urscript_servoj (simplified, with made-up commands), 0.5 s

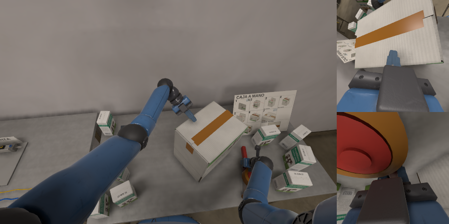R joints 39 10 60 14 -52 142, 461 -473 20, 37 -6 -93, 14 99 0, 26. L joints -19 49 40 48 -97 -143, 579 -129 322, -37 -65 -67, -37 76 -53, 0. Torso joints 836. Base. Head 0 52. Camera 104 0 975, 62 0 -78, 0 -100 0
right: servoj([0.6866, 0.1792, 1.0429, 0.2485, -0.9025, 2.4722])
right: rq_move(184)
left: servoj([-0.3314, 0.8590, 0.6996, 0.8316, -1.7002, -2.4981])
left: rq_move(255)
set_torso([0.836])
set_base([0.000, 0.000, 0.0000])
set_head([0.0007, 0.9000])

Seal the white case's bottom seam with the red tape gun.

right: servoj([0.6856, 0.1605, 1.1158, 0.2380, -0.9551, 2.4899])
right: rq_move(255)
left: servoj([-0.3318, 0.8610, 0.6832, 0.8241, -1.6923, -2.5012])
left: rq_move(254)
set_base([0.000, 0.000, 0.0001])
